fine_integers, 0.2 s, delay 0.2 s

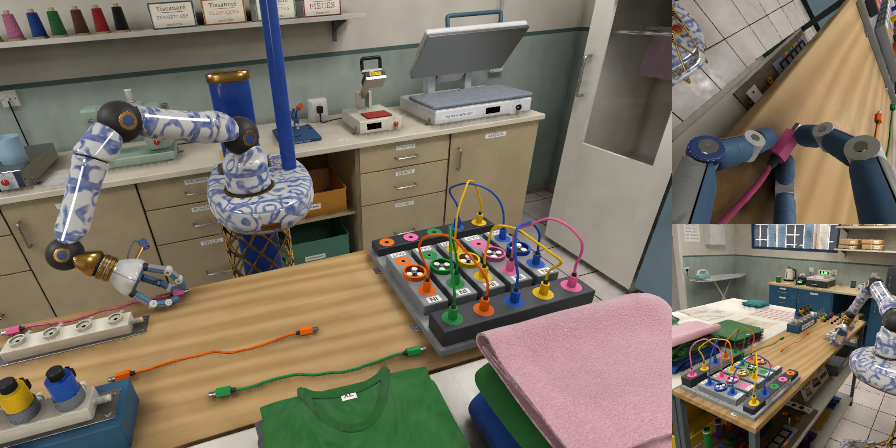R 408 -225 18, 8 80 -59, 90 20 40, 19, tips 0 -16 145, 17 10 146, -15 9 145. Base. Camera 1274 -20 612, -85 21 -48, 27 96 -7
40771,-22502,1804,-13574,-20739,-11181,1937,0,-1595,14544,1710,977,14594,-1467,939,14538,0,0,0

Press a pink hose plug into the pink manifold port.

40753,-22323,1666,-13221,-20108,-12115,1944,0,-1700,14647,1647,924,14512,-1484,844,14537,-3,-6,-1
